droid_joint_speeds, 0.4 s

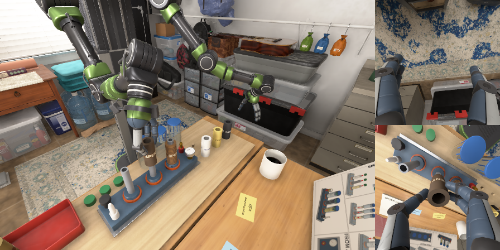R joints -14 30 96 -33 -99 -136, 640 -145 1044, 1 0 -100, -73 69 -1, 30, tips 0 -24 145, 12 23 146, -12 24 147. L joints 41 33 46 -26 -110 -43, 442 593 790, 0 0 -100, -100 0 0, 126, tips 0 75 145, 12 -74 147, -12 -74 147. Torso joints 658. Base. Camera 1014 -248 1383, -68 44 -59, 55 84 -1

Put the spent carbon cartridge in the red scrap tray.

[0.16, 0.22, 0.18, 0.06, -0.28, -0.34, 0.88, 0.000, 0.000, 0.000, 0.000, 0.000, 0.000, 0.000, 0.000, 0.000, 0.00, -0.01, 0.01, 0.00, -0.01, 0.00, 0.00, 0.000, 0.000, 0.000, 0.000, 0.000, 0.000, 0.000, 0.000, 0.000, 0.000, 0.000, 0.000, 0.000]
